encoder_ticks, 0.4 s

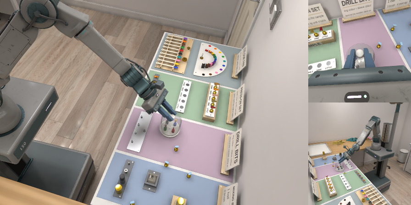R joints -40 40 -22 103 -101 16 -45, 703 163 99, 76 -17 -62, -22 -98 0, 21. Torso joints 484. Base. Camera 720 -396 877, -10 61 -79, 97 23 6
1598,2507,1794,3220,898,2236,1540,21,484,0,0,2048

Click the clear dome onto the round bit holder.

1606,2518,1806,3223,854,2245,1586,0,484,0,0,2048
